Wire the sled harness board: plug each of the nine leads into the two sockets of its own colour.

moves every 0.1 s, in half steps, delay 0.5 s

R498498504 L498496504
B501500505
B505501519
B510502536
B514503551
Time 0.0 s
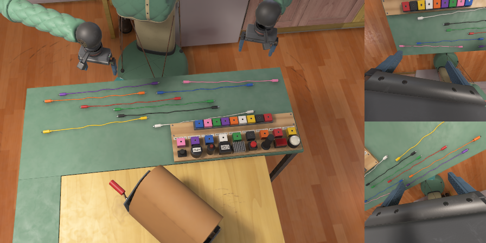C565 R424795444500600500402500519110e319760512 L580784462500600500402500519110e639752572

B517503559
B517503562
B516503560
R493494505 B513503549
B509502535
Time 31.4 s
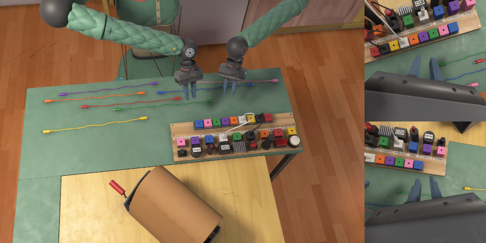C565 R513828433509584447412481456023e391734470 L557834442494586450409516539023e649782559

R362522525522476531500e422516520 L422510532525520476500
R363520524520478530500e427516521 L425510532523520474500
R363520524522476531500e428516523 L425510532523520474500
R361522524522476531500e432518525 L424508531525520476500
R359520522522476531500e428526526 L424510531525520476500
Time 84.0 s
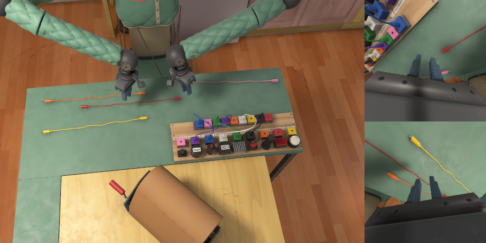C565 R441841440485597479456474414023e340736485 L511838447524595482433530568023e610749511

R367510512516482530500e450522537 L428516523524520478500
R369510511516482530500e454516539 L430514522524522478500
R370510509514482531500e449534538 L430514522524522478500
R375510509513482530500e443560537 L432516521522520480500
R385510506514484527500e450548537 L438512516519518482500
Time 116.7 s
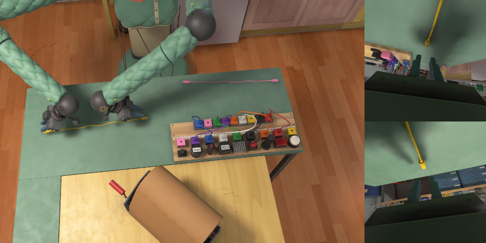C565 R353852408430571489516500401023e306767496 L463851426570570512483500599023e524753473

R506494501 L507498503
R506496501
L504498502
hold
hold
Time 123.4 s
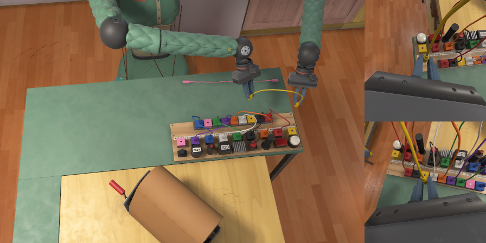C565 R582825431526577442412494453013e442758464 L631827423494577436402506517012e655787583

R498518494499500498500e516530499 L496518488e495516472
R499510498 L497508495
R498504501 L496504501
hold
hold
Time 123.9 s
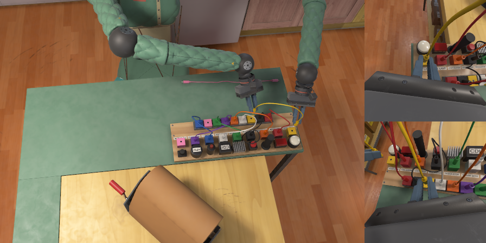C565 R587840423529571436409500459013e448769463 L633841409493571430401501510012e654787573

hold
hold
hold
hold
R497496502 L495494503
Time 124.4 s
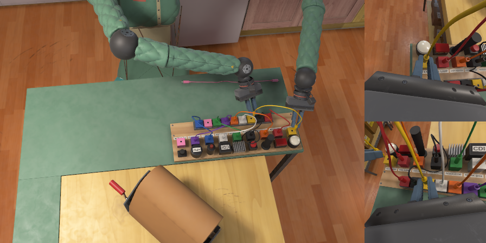C565 R587844422529571436409500459013e448771463 L632845407493571430401500510012e653789571

R494496502 L492494503
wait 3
R498504501 L498500501498500501500
R498512501 L498506501
R498516501 L497510502497500499500
R497514499 L497508502497500499500
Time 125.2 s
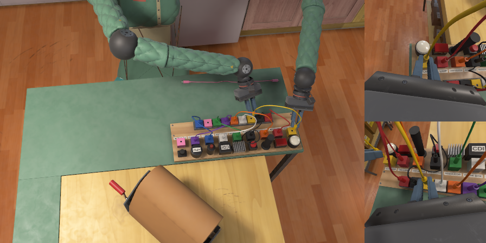C565 R587844422529571436409500459013e447771462 L632845407493571430401500510012e653789570

R498512501 L497508502
R498510501 L498510501
R498514501 L497514499
R500518500e521524502 L500520500
R501524497e519522504 L501526497
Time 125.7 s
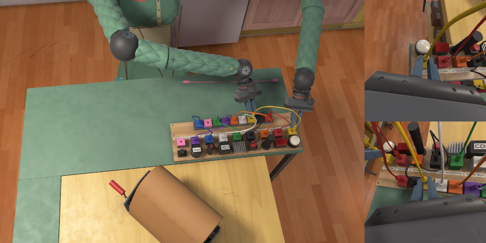C565 R587847422529571436409500459013e448772462 L632847407493570429401500510012e653789571

R501526497 L502528496
R502524496
R501518497
R502514499 L502512499
R500508500 L500506500
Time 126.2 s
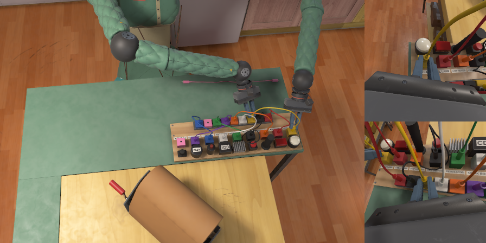C565 R587850422530570435409500459013e449775462 L632849407493569428401500510012e654790570

R498502501 L498500501
R497496502 L497496502
L497494502
hold
hold
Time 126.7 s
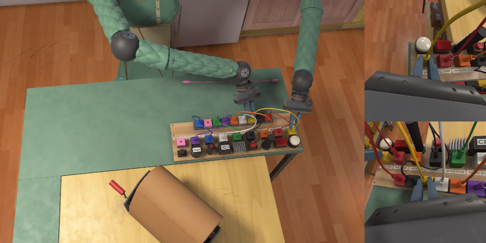C565 R587851422530570435409500459013e449775462 L632850407492568427401500510012e653791570

R497496502500500500511 L497494502500498500511
hold
hold
hold
hold
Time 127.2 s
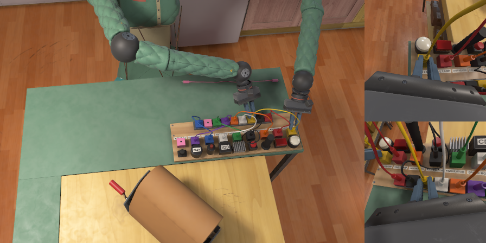C565 R587850421529571436409500459013e449775462 L632850406493570428401500510012e654791570

hold
R498494504 L499494506
R496490508 L498490508
R494482512 L498482518
R493474517 L499472527
R492466523 L501460540e504498524
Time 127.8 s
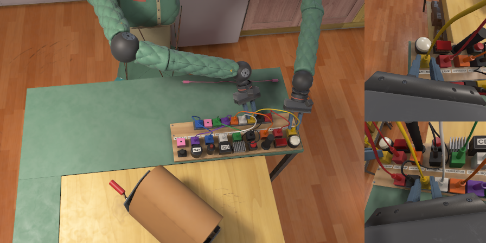C565 R587850422529571436409500459024e448774462 L632850407493569428400500509023e654791570

R489462527 L501450550502502499500
R484458533502498503500e499480506 L503440564502504496500
R479456536505496507500e497474507 L501440572505506494500
R474458543507494510500 L499442579509508492500
R468464542510492515500 L496450578513512486500
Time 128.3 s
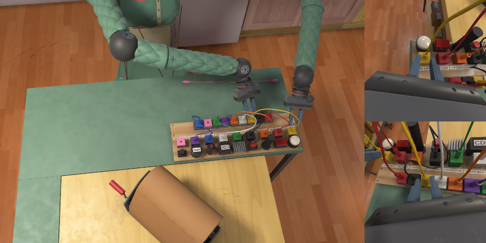C565 R586847424529571436409500458024e447772462 L632846411493570428400500509023e654791574

R459474543514486520500 L495462577518516480500
R454486542514484524500 L493478571521520478500
R448498544519480531500e489494498 L489492566526524475500
R440506544521478534500e491498497 L491504560528526471500
R436512544523476537500e489506495 L487514555530530467500
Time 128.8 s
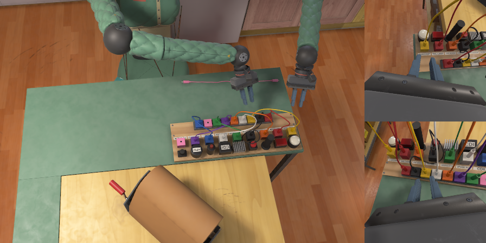C565 R581836434527575439411496455024e443764463 L633832429494573432401505515023e657794590

R431516545525476539500e494514495 L486524551534530464500
R430518546525476539500e498516494 L487526548534530464500
R429518545525476539500e501516494 L487526545534530464500
R430518543526476541500 L487526545534532464500
R430516543526476541500 L489526544534532464500
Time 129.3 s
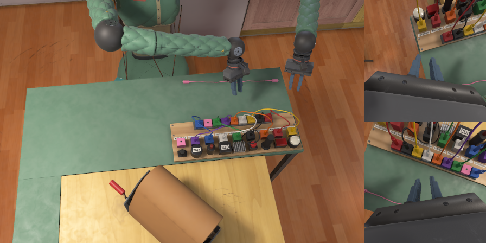C565 R568835445515589456423483439024e436758462 L631829446500586450410522537023e657796597

R429516542525476539500 L491526543532530466500e497480471
R430516539525476539500 L488524542532528466500
R431516541525474539500 L488520542532528466500
R429516542525474539500e519518499 L489524544532530466500
R430518539523476540500e525506505 L491522543533530467500
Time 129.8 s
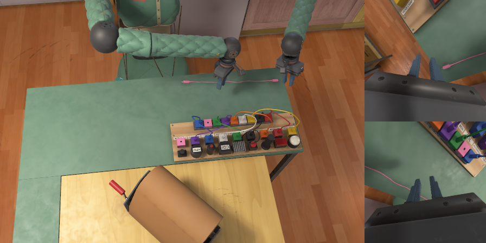C565 R550840456489597478447475419024e432759461 L629837459520595475434532568023e657794593

R431518538523476540500e533478516 L491520540532530466500
R439516535521478534500e544454528 L491518536527526469500
R444514531519482531500e543462526 L491514533525522473500
R454510525515484526500e538478520 L492510527521518478500
R463510521512486521500e538482520 L492510520519516482500
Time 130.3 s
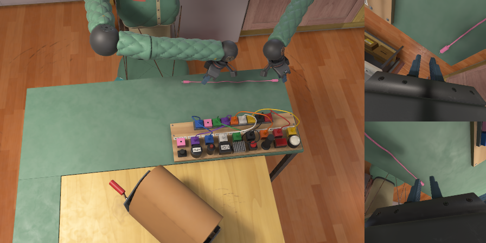C565 R531845467459591493476482405024e431762460 L626844470545589494466524591023e656791588

R470506516509490516500e531492513 L493506515514512485500
R479504512508494512500e519506504 L495504511508508490500
R486502507505496507500 L496500508505506494500
R491500504502498503500 L497498507
R495498503
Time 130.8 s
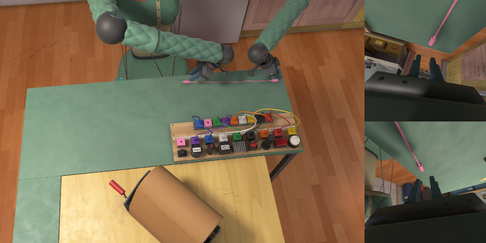C565 R517850475435576498498495400024e438752466 L625849478566575501491506599023e656790583

hold
hold
hold
R497510499 L497510499
R497524499 L496524498
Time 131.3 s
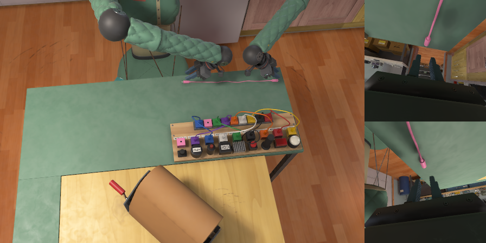C565 R513851477430571499502500400024e441749468 L624851480571571502497500600023e655789581

R497540499500498500500 L498538497
R499546498 L498546497
R498540501 L497540499e499516484
R498526501e519522499 L497526502e500518486
R497510502e517512500 L498510504
hold
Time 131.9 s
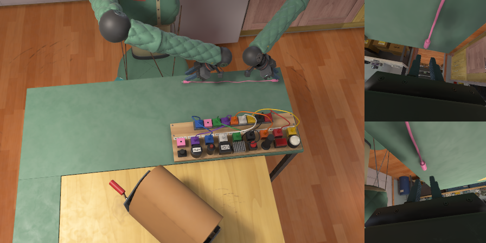C565 R513854477430571499502500400024e442752467 L624853480571571502497500600023e655789580

R497500502
R498498501500500500477 L498494501500500500477
hold
L498496501
hold
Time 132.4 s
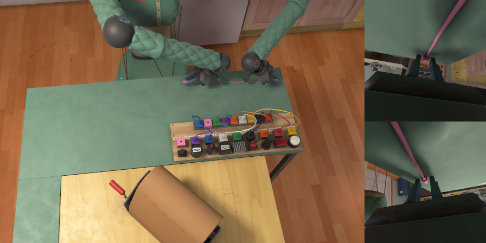C565 R513863476429571498503500400024e444756466 L624863479571571502497500600023e655792578

hold
hold
R498494501 L497492502
R498488501499500498500 L496488501
R499476498498502497500 L492476498498498501500
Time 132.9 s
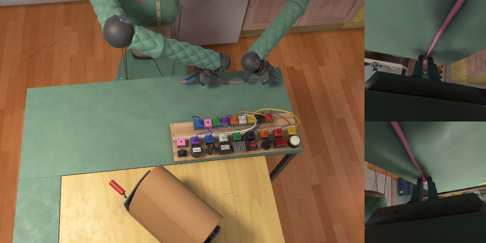C565 R513863476429571498503500400013e444757466 L624863479571571502497500600012e655792578

R497464495497504495500 L485464496497496502500
R495450489494506492500 L473450492493494507500
R491442484491508487500 L462442487489490512500
R488432476489512481500e452458504 L450430481485486517500
R486424469487514477500e441452507 L440422476483482521500
R483418461483518473500e426454505 L428418470478480525500
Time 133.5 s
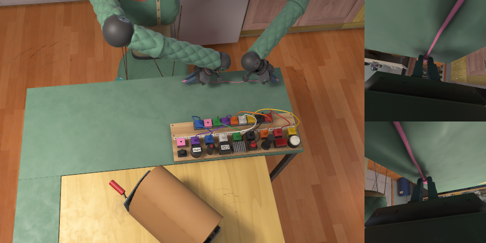C565 R513861476430571498503500400012e443756466 L623861479570571502497500600012e655792578

R479416456482520466500e414456506 L418416462474476530500
R476424451479522463500e408462508 L413422458474474533500
R474428445477524460500e404468508 L406428456471472535500e484466460
R475436442477524460500 L405438454469470536500e485470461
R475442442476526458500 L404442452468470539500e487478463
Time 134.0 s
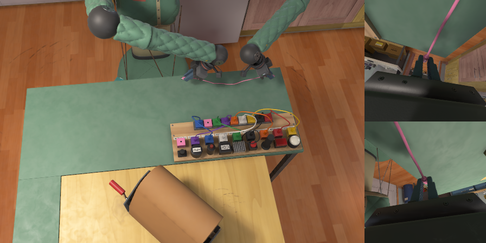C565 R511845470440580497493491401012e430744467 L613845474561580501486510598012e654787575

R475452442474526459500 L401454452468470539500e487484463
R473458441474524459500 L403462451467470537500e488490465
R474466438476524458500 L401468449467470537500e488490465
R473474436476526458500 L403476448466470538500e488496465
R477486435476526458500 L406488446467472537500e489504464
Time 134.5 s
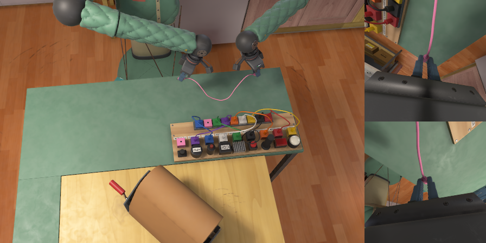C565 R505826456469595489467479408012e402731470 L589825463536593490457526586012e650778565

R482496432476524458500 L414498445467472537500e489510464
R488510426477522463500 L420512444469472536500e487512460
R495520423479522466500 L429524442471476532500
R505534419480520468500 L442540441473478528500
R512548416482518471500 L451552439477480526500
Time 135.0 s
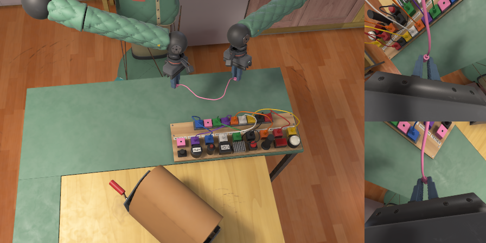C565 R499816439502596471438478424012e377729475 L563816449508595468426527561012e647774556

R518558417486514476500e518566459 L465560442480482521500
R523562424486512480500e529568458 L476564448483486517500
R525560434489510484500e535570459 L485566457487490514500
R526556446492506488500e537566462 L492560467491494508500
R521548456494504492500e534556469 L495550475492494506500
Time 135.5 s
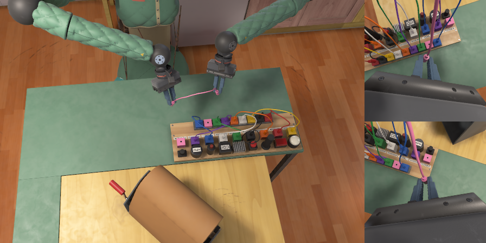C565 R497820419524583450418489443012e365737473 L543820433491583445407513535012e644777546

R514540468 L496542481493496505500
R509530482498502497500 L498530487497498502500
R505520489 L500520493
R501510494 L499510498
R499504498 L498504501
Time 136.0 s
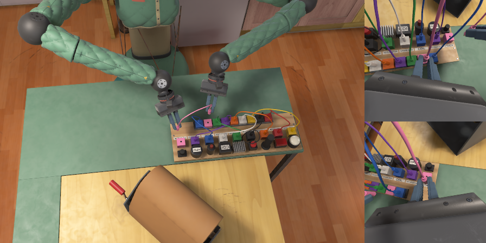C565 R503836399532573439412499453012e371752464 L537837420486573433403502523012e641785537

hold
hold
hold
hold
hold
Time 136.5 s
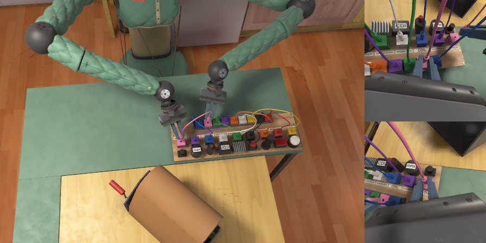C565 R506845393533571437411500454012e374760460 L537845416486571431402500520012e640790535

L498498501
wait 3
R499504503498500497500 L497500502498500501500
R499510503 L495504503498500504500
R498512501498500497500 L498506504e494504492
R498508501 L499506503
R498510501 L497508502
R499514503 L497512502
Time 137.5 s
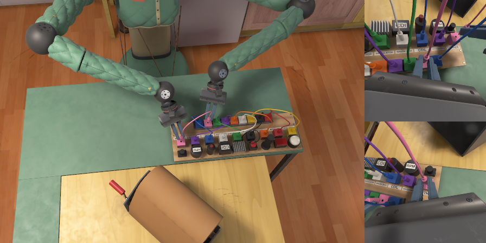C565 R506845393533571437411500454012e374760460 L537846416486571431402500520012e640790535

R500516500 L497514499
R499518498e519516492 L499520498
R501520497500500500500 L498522497
R501522497 L499524496
L499520496
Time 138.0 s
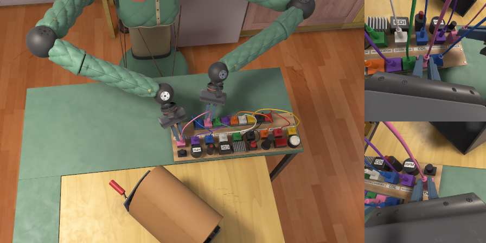C565 R506849393534569436411501454012e373763459 L537849416485570430402499520012e641791535

hold
R499514498 L498514497
R499508498 L499508498
R498500501 L497502499
R497496502 L497496502
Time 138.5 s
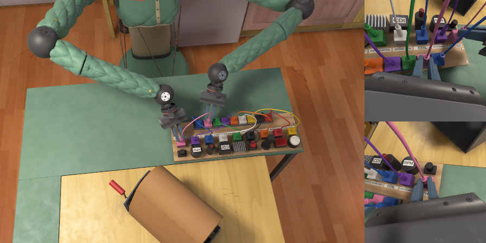C565 R506851393534568435411501454012e374765458 L537851416485569429402499520012e641793535

R497494502
hold
hold
R497494502500500500511 L497496502500500500511
hold
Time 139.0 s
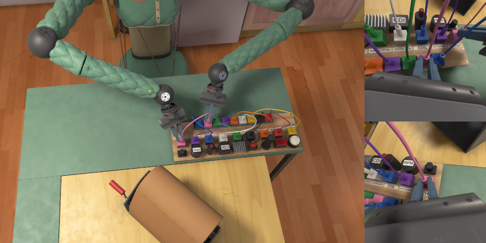C565 R506851393534569436411501454012e374765458 L537851416484570430402499521012e641793535

hold
hold
R499498503
hold
hold
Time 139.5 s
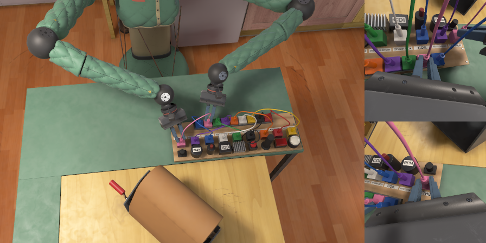C565 R506850393534569437411501454023e374765459 L537851416485570430402499520022e641793535

hold
R494488509 L500488510
R489478520 L502478520
R481460535e487478509 L503464532e504486517
R472444551e478464518 L502452538
R463428567e464458525 L501444536
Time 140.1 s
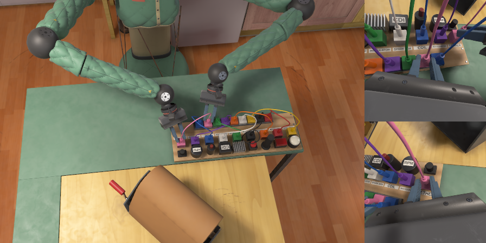C565 R506850393534569436411501454023e374764459 L537850416485570431402499520023e641793535

R459418577e456454531 L498442533
R458412580e453450535 L496442532
R458412583500500500527e454450539 L499438537499500498527
R456416584e454452542 L504436548
R455418582e452456543 L509434559
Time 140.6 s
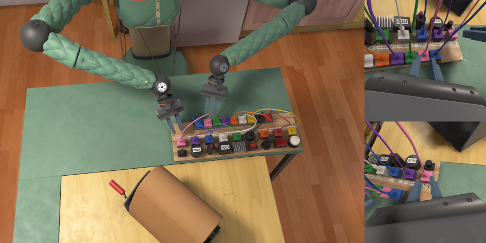C565 R502841401534569436411501454023e369758462 L538843423485570430402499520023e643790540

R459428574e459464538 L513438564
R466444563e467474533 L512448560
R475460541 L510462542
R484474526 L507476527
R491490511 L501488512
